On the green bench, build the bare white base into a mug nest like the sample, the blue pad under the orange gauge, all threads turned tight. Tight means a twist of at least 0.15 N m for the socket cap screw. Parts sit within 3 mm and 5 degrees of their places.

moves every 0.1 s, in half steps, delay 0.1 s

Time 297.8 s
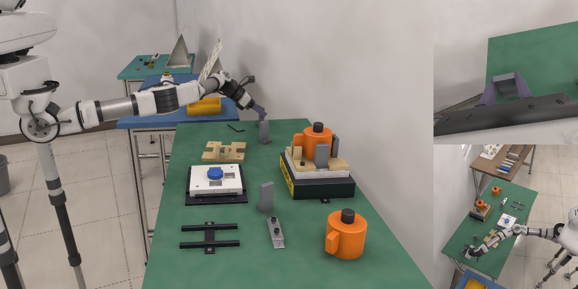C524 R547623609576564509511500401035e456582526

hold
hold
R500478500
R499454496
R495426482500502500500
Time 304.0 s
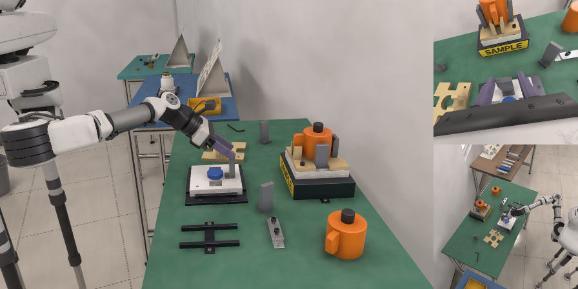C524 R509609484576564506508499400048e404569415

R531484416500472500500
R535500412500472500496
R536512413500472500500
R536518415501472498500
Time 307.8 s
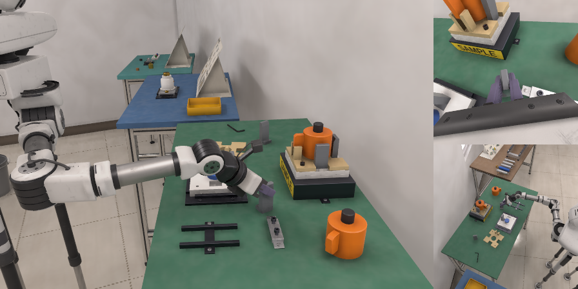C524 R532624452566564539550500414015e404592413

R476444515498514499500
R452440531498524499500
R433452544500530500500e445422487
R425470551502530501500e447424494
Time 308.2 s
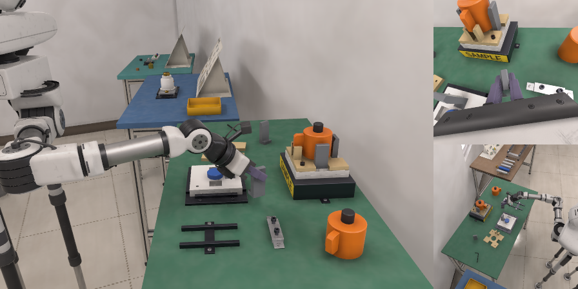C524 R525612457571565529539499408015e399581411

R420486554502532501500e453438497
R419494556502532501500
R422502553502530501500
R431512545502528501500
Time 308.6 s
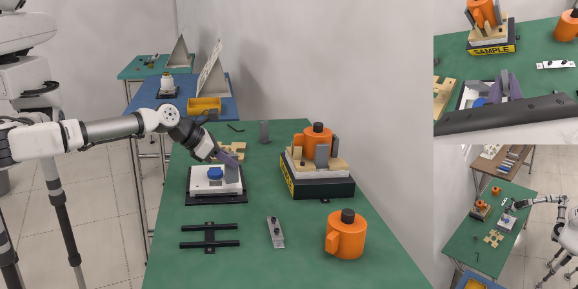C524 R508610468576564513517499401015e389568410

R452518533500522500500
R470520520500516500500
R486514510
hold
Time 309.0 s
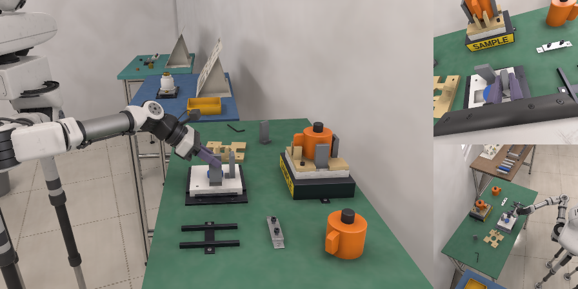C524 R499614474577564502503499400015e389569410

hold
hold
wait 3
R502508501501502503500
R502514501e510500503
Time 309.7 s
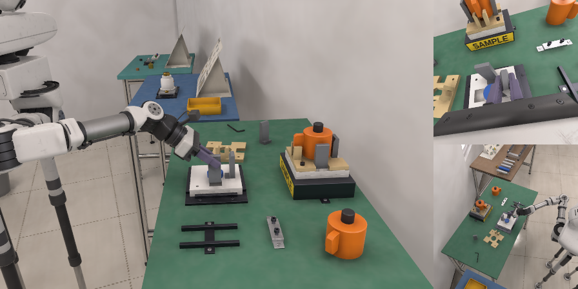C524 R499614474576564502503499400015e389570410

R502514501
R500510500
R500512500
R500512500
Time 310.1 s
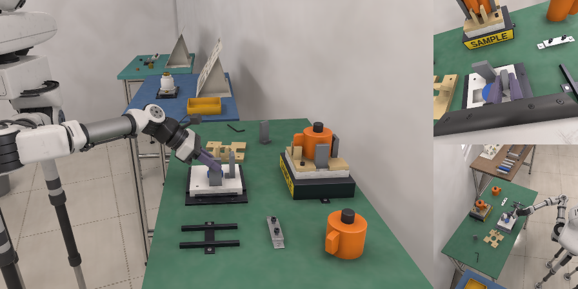C524 R499617474576565501502500400015e390570410

R500514500
R497514501
hold
R500504500
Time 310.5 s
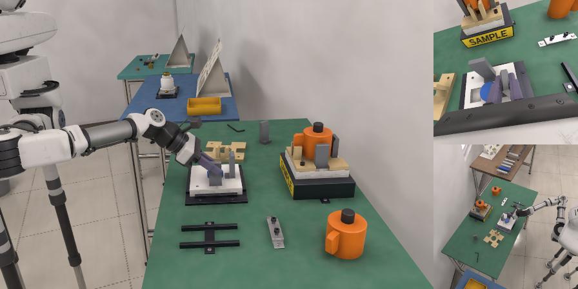C524 R499620474576565501502500400015e391573410

hold
hold
R500500500500500500515
hold
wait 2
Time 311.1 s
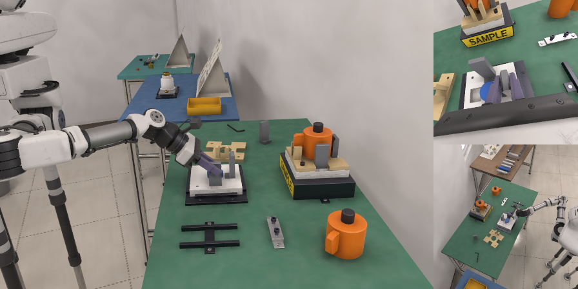C524 R499620474576565501502500400025e391573409

hold
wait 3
R490482499
R485458501
R491434516500494500500e487450506
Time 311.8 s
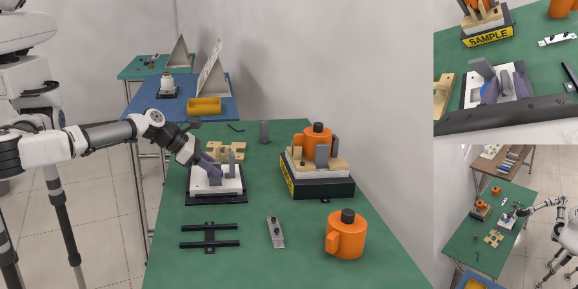C524 R498619474576565501502500400030e390572409

R507424536500486500503
R525434565500482500500
R538452590500480500505
R547472603500478500500e588480535
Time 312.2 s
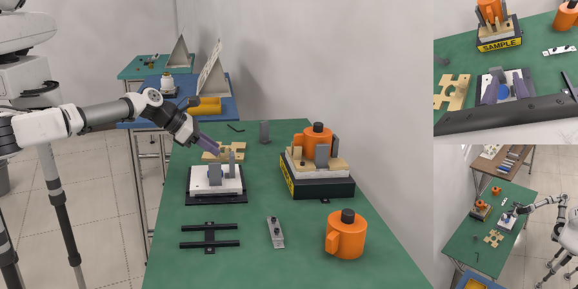C524 R499605482576565507510500400030e392563412

R552486607500478500507e592486540
R552498607500478500500e595498545
R552506607500478500503e592506548
R552512605501478498500e587512551
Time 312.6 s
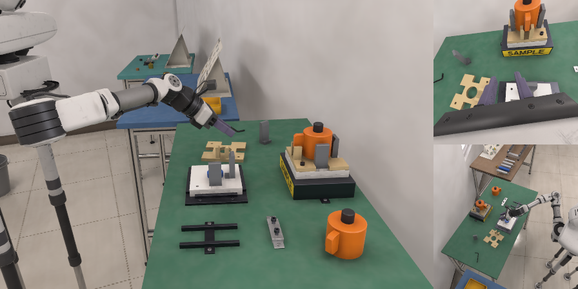C524 R510601504573565519525500403037e411560421

R550516605501478498500e585516557
R550520605500478500500e582522560
R550522605500478500500e576520564
R550524605501478498500
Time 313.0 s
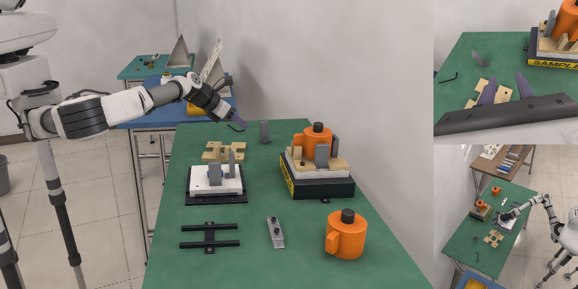C524 R520603526569565531541500409040e430563433

R551524603501478498500
R550528598501480498500
R546528591501482498500
R535524572500484500500
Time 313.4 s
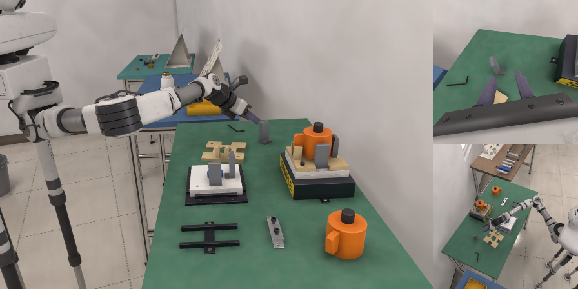C524 R531608548564565541554500416040e444568448

R524516548500488500500
R514508523
hold
hold
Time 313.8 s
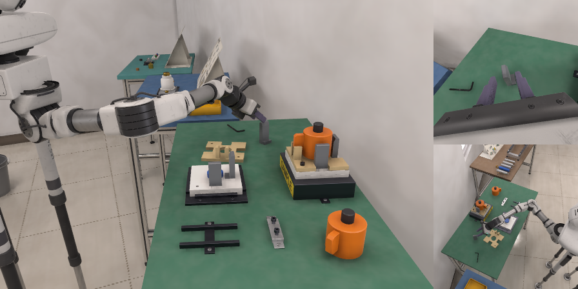C524 R537612559560565547562500421040e450572457

hold
hold
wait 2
R508516509
R518530516
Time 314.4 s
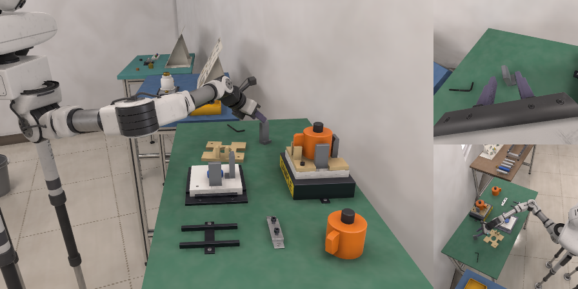C524 R537612560560564547561500421040e450572457

R522538522
R521534519
R516530516
R515526511
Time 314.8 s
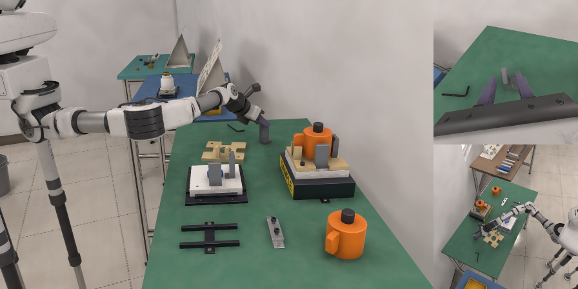C524 R541619564560565547561500421040e453576462

R513522511
R512520508
R506512506
hold
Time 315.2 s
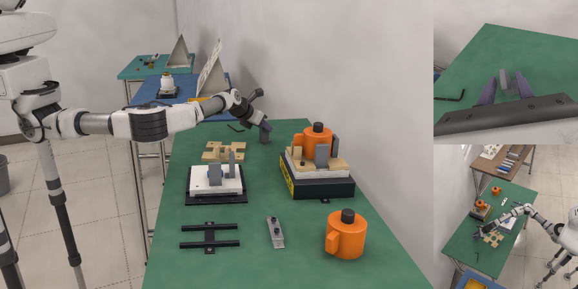C524 R544624566560564547561500421040e455580465

R500500500
R500500500500500500460
hold
hold
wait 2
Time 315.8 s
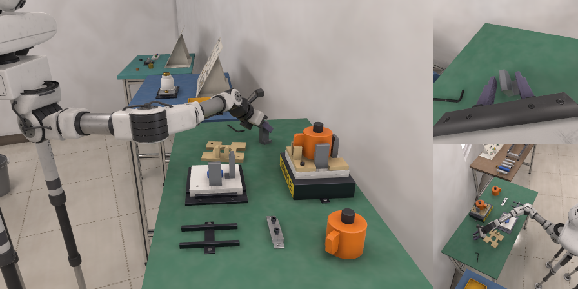C524 R544624566560564547561500421040e455580466

hold
hold
hold
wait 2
R499480496
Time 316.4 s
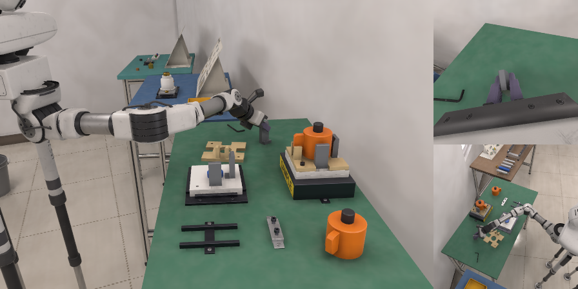C524 R544624566560564547561500421015e455580466

R495460488501502498500e492468487
R484448459501510498500e482460465
R470452429500518500500e468458441
R462464410499522502500
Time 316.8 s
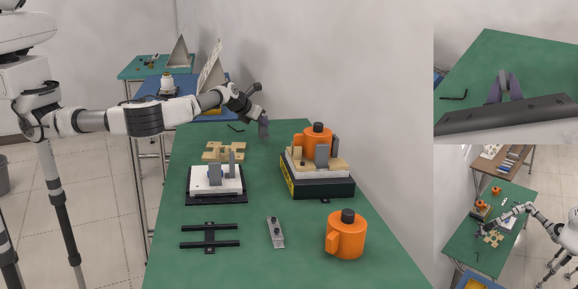C524 R542616560563564544557500418015e453575462

R457474406499524502500
R451482404500524500500
R447486403500524500500
R445490404500524500500
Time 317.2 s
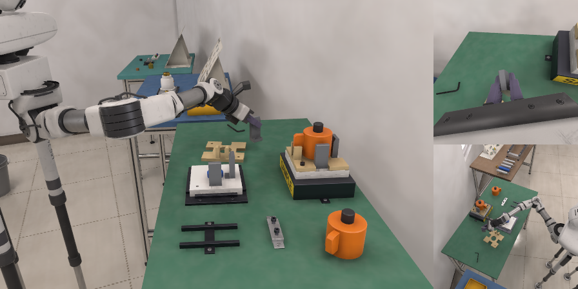C524 R532611541570564533543500410015e444569447

R442494408499524502500e441480437
R438496411499524502500e439480442
R433498413500526500500e436484444
R428502416500526500500e435490447
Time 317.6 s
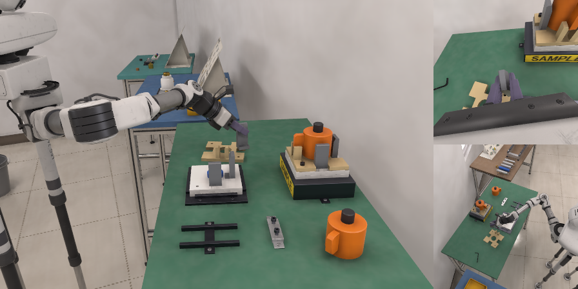C524 R521610524573564522529500404015e431565433

R427504420500524500500e434492451
R428508424499522502500e434494456
R431512434499522502500e441498462
R446518451499518502500e458502474
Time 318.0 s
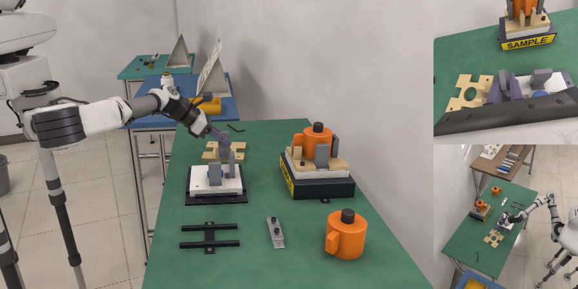C524 R504611505576564507510499400015e417563423

R466520470500512500500e476508484
R486512485e488502492
R495504496e498504499
hold
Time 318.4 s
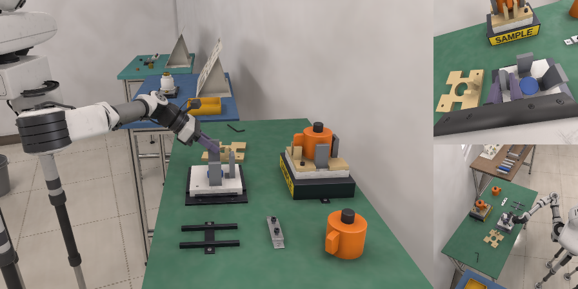C524 R498614499577564502503499400015e411564419

hold
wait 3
R503508499
R504514499
R504516501502502501500
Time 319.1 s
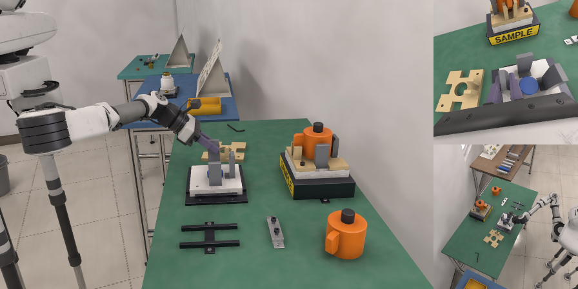C524 R498614499576564502503499400015e411565419

R501512503
R500512500
R500512500
R500514500
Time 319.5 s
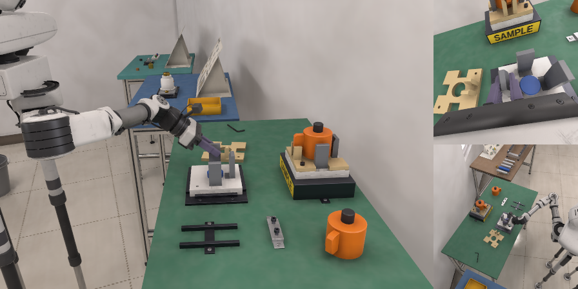C524 R499617499576565501502500400015e412567419

R500516500
hold
R500504500
hold
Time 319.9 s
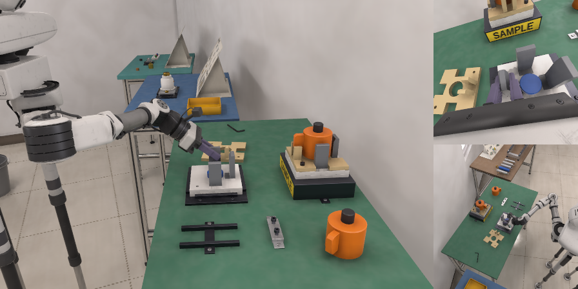C524 R499620499576565501502500400015e413569419

hold
R500504500500500500515
hold
hold
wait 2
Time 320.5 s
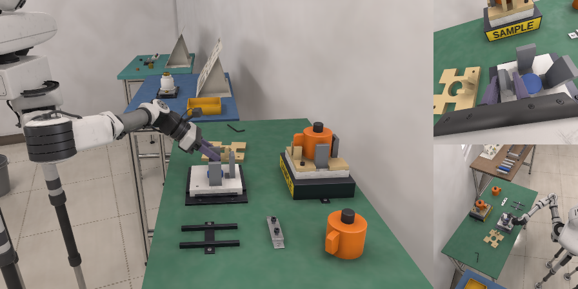C524 R499621499576565501502500400030e413569419

hold
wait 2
R492480499e490478499
R484460499499496502500
R484440503498478506500
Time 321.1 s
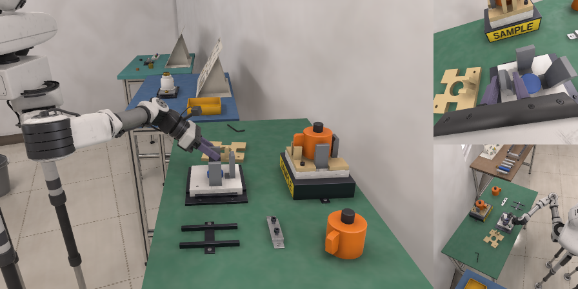C524 R498618499576565501502500400030e412568419

R490432511499458510509
R496430518498446514500
R500436525496440513521e472476497
R507456542496438513500e510506501
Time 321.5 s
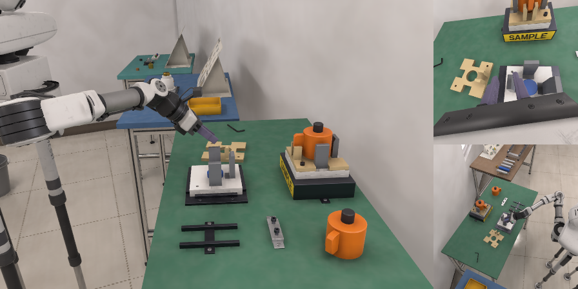C524 R496605502567571522532499405036e402558417

R512482554494436513521e547528511
R515514557492436512500e568544518
R514536555490436511500e575562520
R511552550489438509500
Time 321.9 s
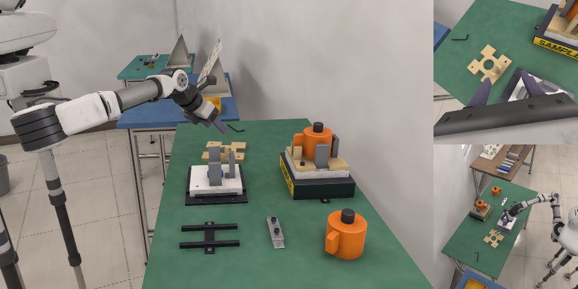C524 R498603513544578544571500429064e410562419

R509558543487438508500
R507558536486440506500
R507554532486444504503
R505544525489456503500
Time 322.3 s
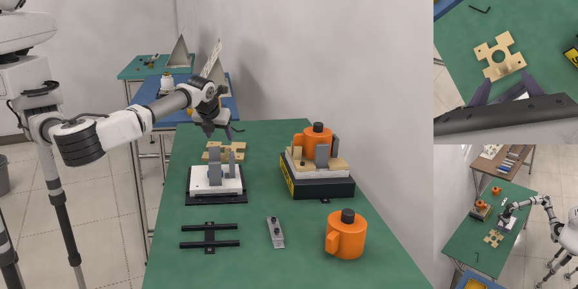C524 R500613521521584551592500462064e425574426

R503530516493468502500
R502516507
R499504502498496499503
hold
